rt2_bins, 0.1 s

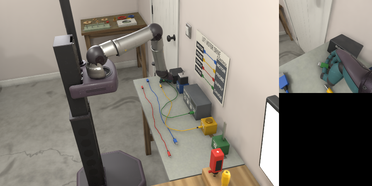R 517 328 -1, -21 39 -90, 88 47 1, 4, tips 19 32 107, 18 60 108, 6 44 63, -10 41 57, -22 41 51. Base. Camera 83 -1287 1044, 12 82 -56, 98 -19 -7

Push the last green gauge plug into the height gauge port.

0 127 114 135 127 128 116 255 128 128 128 128 128 128 128 129 128 128 128 128 128 128 128 128 128 128
